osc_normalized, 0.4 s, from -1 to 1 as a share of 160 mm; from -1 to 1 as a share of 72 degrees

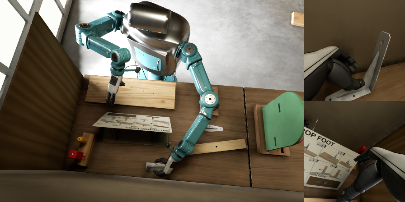R 516 33 342, 0 0 -100, 100 0 0, 96, tips 15 -12 123, 21 106 124, 4 106 125. L 727 381 98, 30 -62 -72, -90 -43 0, 34, tips 15 -22 125, 21 -71 125, 4 -71 126. Base. Camera 764 364 1294, -29 -16 -94, -49 87 1

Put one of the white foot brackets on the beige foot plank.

[0.000, 0.000, 0.000, 0.000, 0.000, 0.000, -1.00, 0.000, 0.000, 0.000, 0.000, 0.000, 0.000, 0.000, 0.000, 0.000, 0.043, -0.097, -0.294, -0.001, 0.000, 0.006, 0.37, 0.000, 0.011, 0.003, 0.000, 0.000, 0.000, 0.000, 0.000, 0.000, 0.000, 0.000, 0.000]
